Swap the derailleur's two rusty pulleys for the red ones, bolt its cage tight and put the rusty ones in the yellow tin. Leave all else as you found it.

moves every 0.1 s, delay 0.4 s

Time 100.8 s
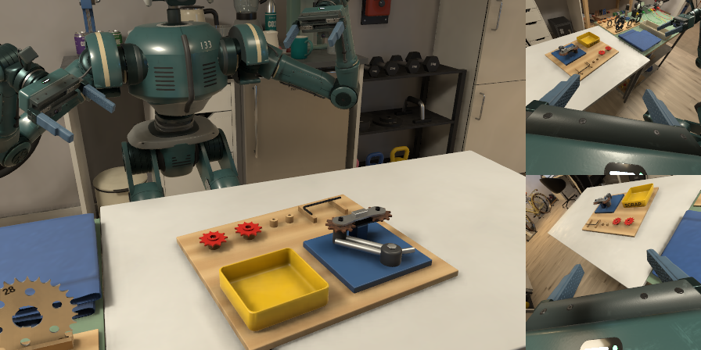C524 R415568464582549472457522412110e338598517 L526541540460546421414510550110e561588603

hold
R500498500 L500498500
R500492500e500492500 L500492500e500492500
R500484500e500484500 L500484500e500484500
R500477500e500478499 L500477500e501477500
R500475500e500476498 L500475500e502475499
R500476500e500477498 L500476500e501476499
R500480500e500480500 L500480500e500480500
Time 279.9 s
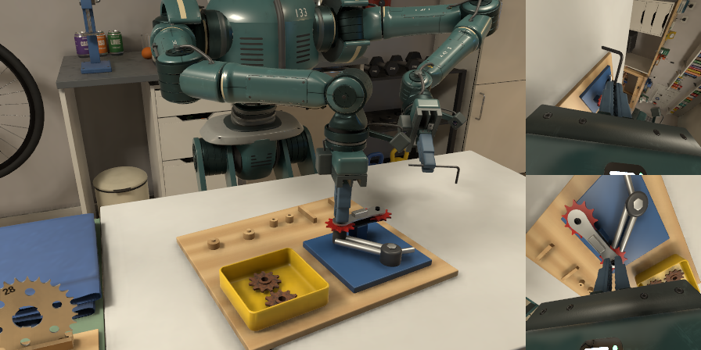C524 R531597420500600499483499401007e463542452 L577585446493548413497413452003e628527542

R499502500500558500500
R499502500500557500500
R499502500500557500500
R499502501500558500500
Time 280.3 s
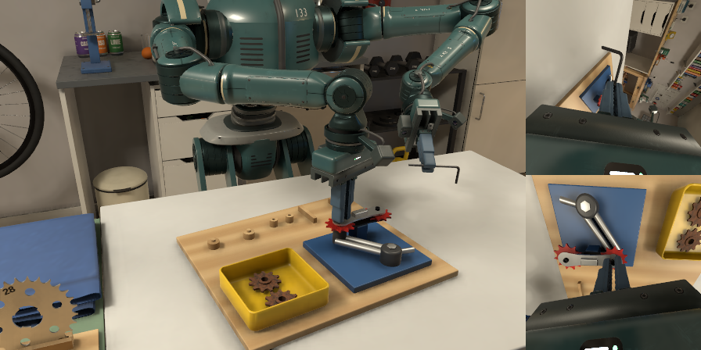C524 R531597420500600500414500450007e463543452 L577585446493548413497413452003e628527542

R499502501500557500500
R499502501501558500500
R499502501501558500500
R499502501500557500500
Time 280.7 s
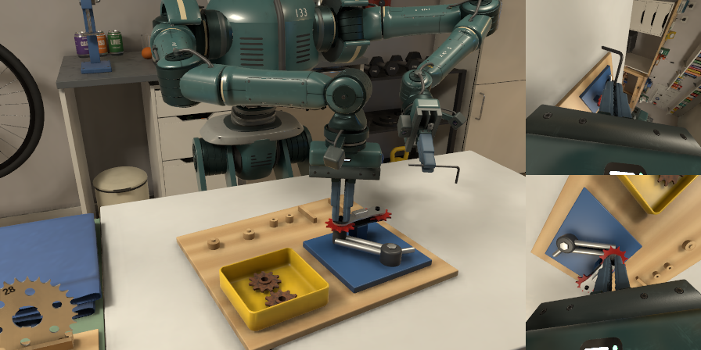C524 R531597420500600499406500533007e463544452 L577585446493548413497413452003e628527542

R499502501500558500500
R500501501501554500500
R500499501501533500500
R500497501500512500500
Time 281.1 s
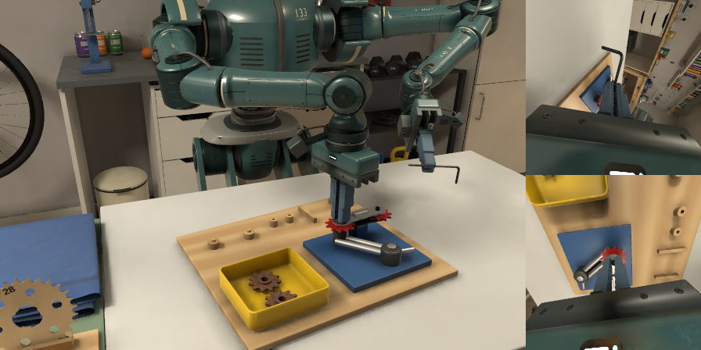C524 R531597420500600499464501593007e463545452 L577585446493548413497413452003e628527542

hold
R500496501
hold
hold
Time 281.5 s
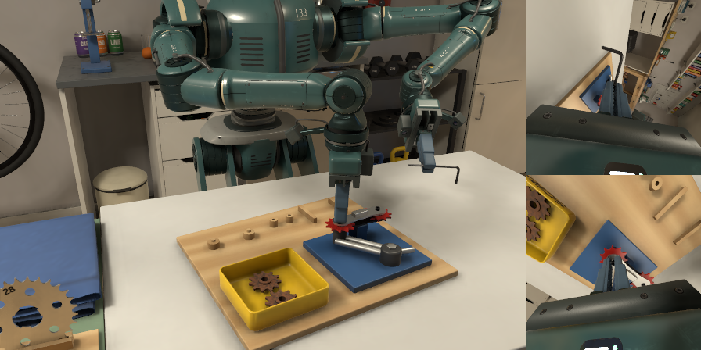C524 R531597420500600500516500599006e463546452 L577585446493549413497413452003e628527542

R500497501500475500510
R500497501500450500507
R499499500500440500500
R500501499500440500500
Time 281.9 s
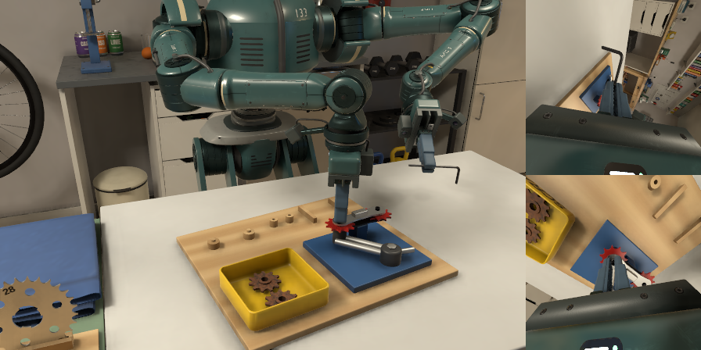C524 R531597420500600500516500599006e463546452 L577585446493549413497413452003e628527543

R500501499500440500500
R500501500500441500500
R500501500500441500500
R500501500500441500500
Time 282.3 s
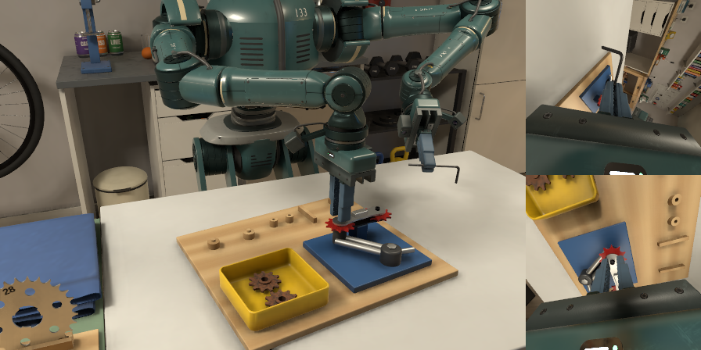C524 R531596420500600500439500579013e463544452 L577585446493548413497413452003e628527543

R500501500500440500500
R500500500500441500500
R500499500500441500500
R500500500500441500500
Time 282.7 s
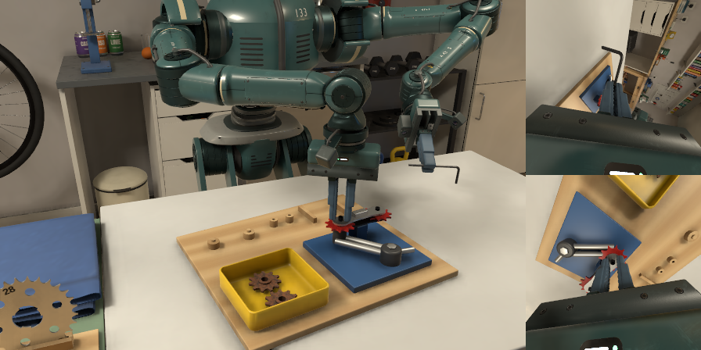C524 R531597420500600500400500501013e463543452 L577585446493549413497413452003e628527542

R500500500500440500500
R500500500500441500500
R500500500500441500500
R501500500500440500500
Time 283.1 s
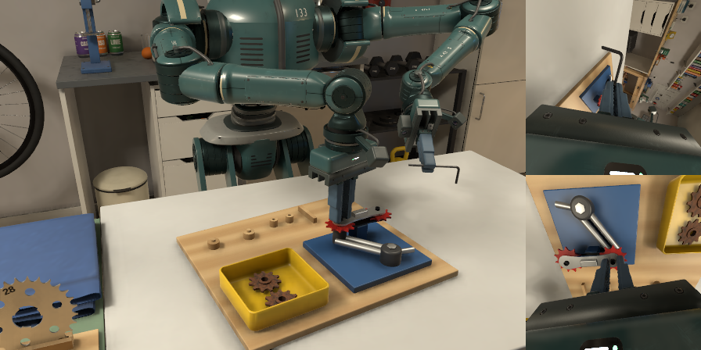C524 R531597420500600500437500423013e463542452 L577585446493548413497413452003e628527542

R501500500500440499500
R500500500500441500500
R499500500500440500500
R500500500500441500500
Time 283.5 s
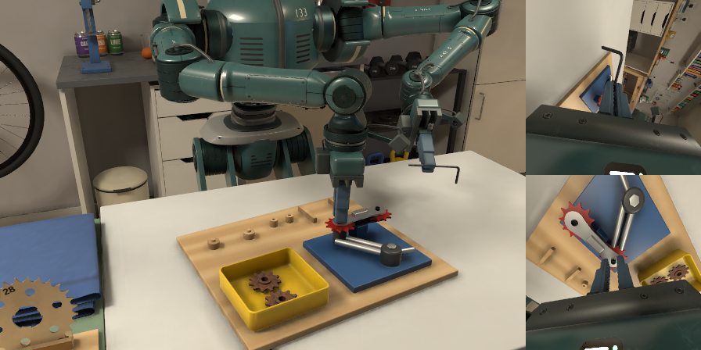C524 R531597420500600500521500402013e463541452 L577585446493548413497413452003e628527542

R500500500500441500500
R500500500500441500500
R500500500500441500500
R500500500500448500486
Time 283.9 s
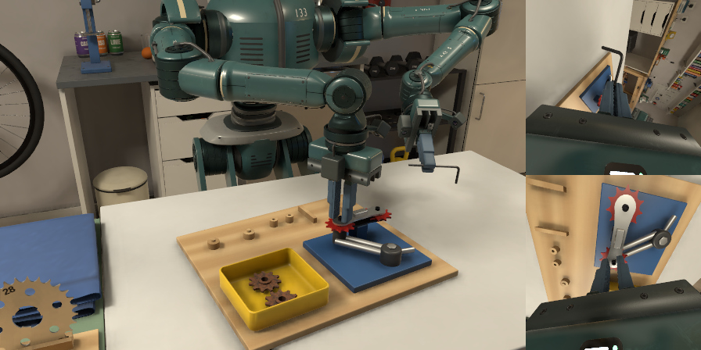C524 R531597420500600500590500456013e463541452 L577585446493548413497413452003e628527542

R500500500500491500500
R500500500500535500500
R500500500500555500500
R499500500500559500500
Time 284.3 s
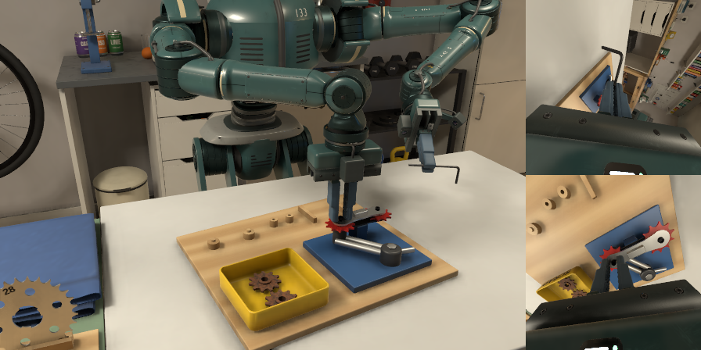C524 R531597420500600500592500539007e463540452 L577585446493548413497413452003e628527542

R499500500500559500500
R499500500500560500500
R499500500500560500500
R499500500500559500500
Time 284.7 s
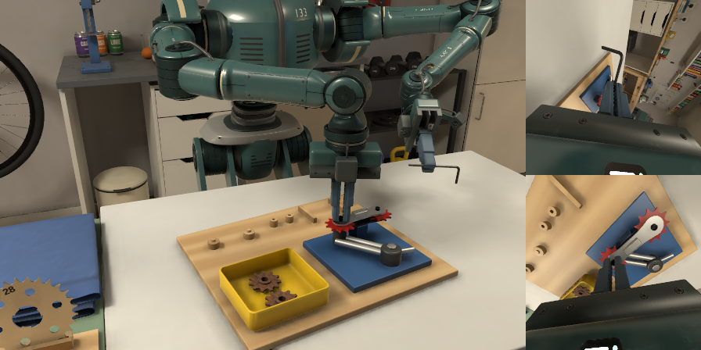C524 R531597420501600500596499472006e463540452 L577585446493549413497413452003e628527543

R499500500501559500500
R499500500501560500500
R499500500500559500500
R499500501500559501500e500506501
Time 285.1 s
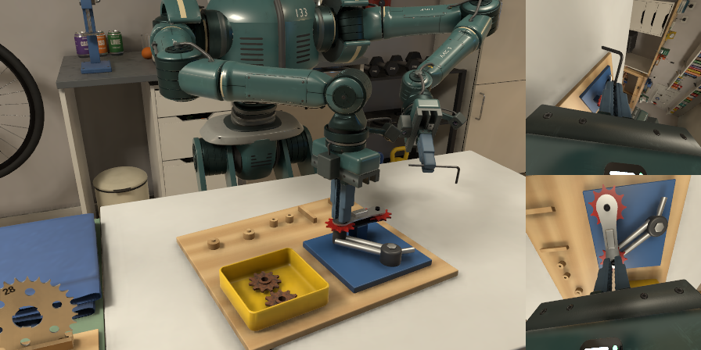C524 R531597420501600499538499407006e463541452 L577585446493549413497413452003e628527542

R499500501501560501500
R499500501501560500500
R499500501500559500500
R499500501500559500500
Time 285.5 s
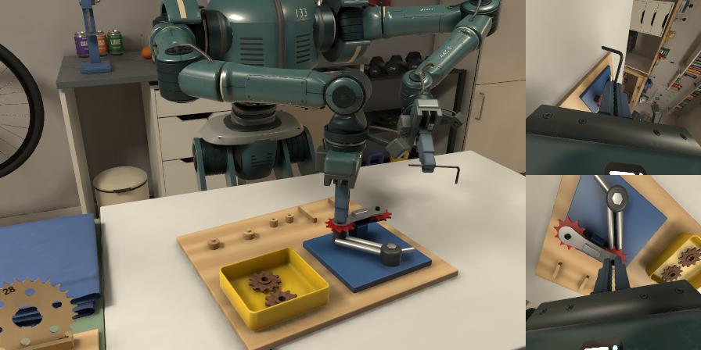C524 R531597420501600500451500413006e463542452 L577585446493549413497413452003e628527543

R499500501501559500500
R499500501501560500500
R499500501500560500500
R500500501500559500500
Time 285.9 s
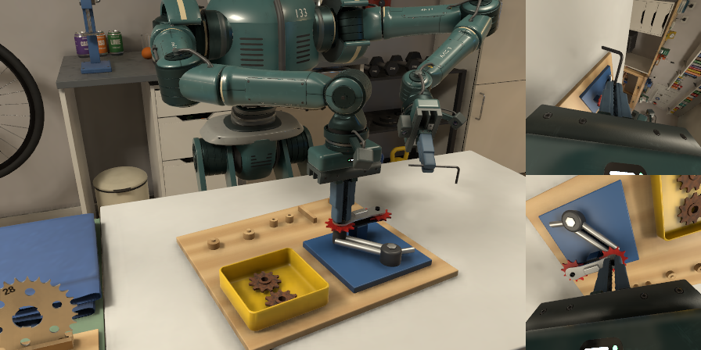C524 R531597420501600499401501484006e463544452 L577585446493549413497413452003e628527543

R500500501501559500500
R500500501501560500500
R500500501501559500500
R500500501500555500500
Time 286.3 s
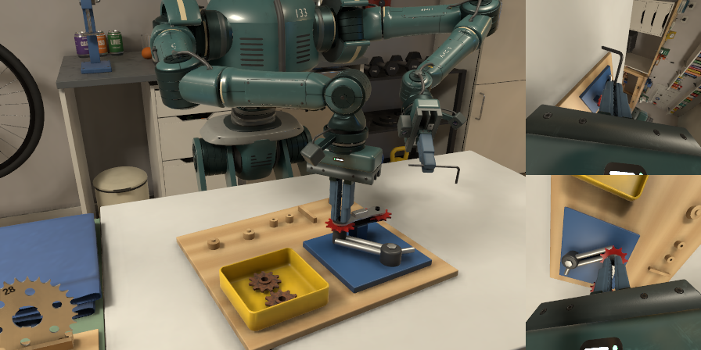C524 R531597420500600499426501567006e463545452 L577585446493549413497413452003e628527543

R500500501500534500500
R500500500500512500500
hold
hold
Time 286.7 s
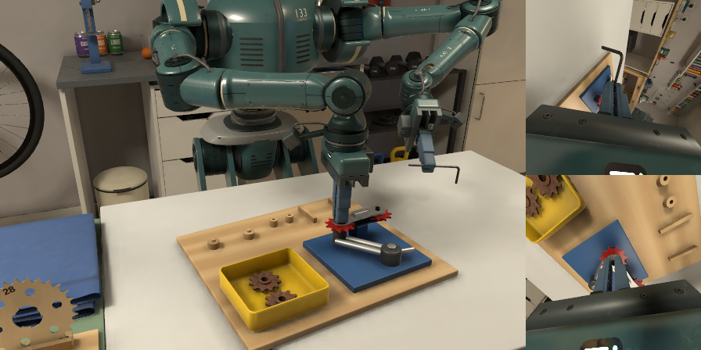C524 R531597420500600499505501600006e463546452 L577585446493549413497413452003e628527543

R500500500500475500510
R500500500500450500507
R500500501500441500500
R500500500500441500500
